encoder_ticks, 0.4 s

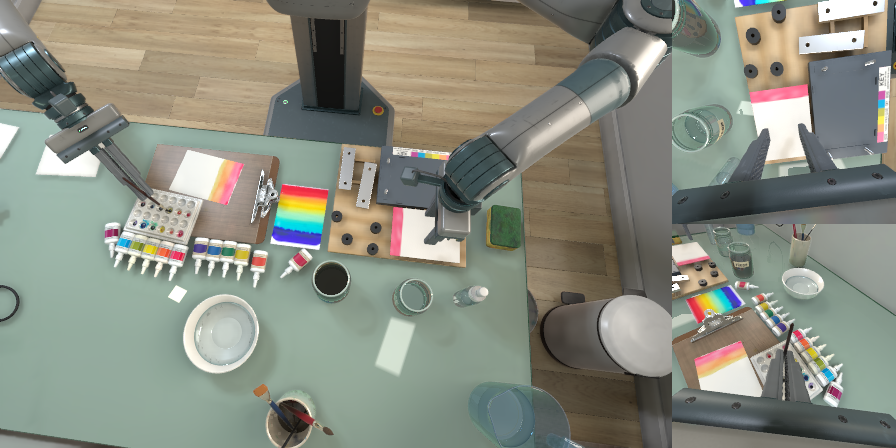R joints 96 71 -99 117 -91 43 1, 622 -291 113, 48 48 -73, 71 -70 0, 5. L joints 99 50 -101 100 -85 85 140, 615 311 75, 0 0 -100, -100 -1 0, 50. Torso joints 555. Base. Camera 863 145 770, -31 -5 -95, -12 99 -1
3135,2857,918,3384,1008,2532,2062,5,3178,2613,896,3185,1083,3012,3640,50,555,0,0,2048

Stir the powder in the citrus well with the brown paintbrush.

3134,2851,919,3389,995,2532,2079,0,3178,2613,896,3185,1083,3012,3640,50,555,0,0,2048
